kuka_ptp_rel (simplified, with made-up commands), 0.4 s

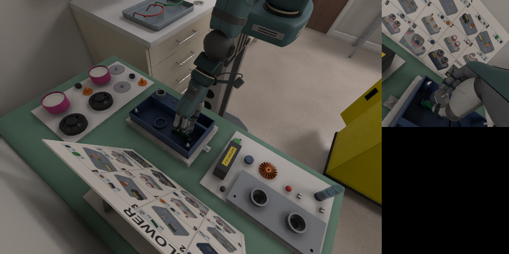R joints 99 39 122 -18 1, 0 -505 108, 1 0 -100, -16 -99 -1, 29, tips 15 25 124, 24 69 126, 6 70 125. Torso joints 738. Base. Camera 159 -796 563, -27 51 -81, 84 54 6

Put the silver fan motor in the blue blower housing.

PTP_REL {A1 3.52, A2 2.62, A3 -3.00, A4 0.41, A5 0.05}
GRIP(14.4)
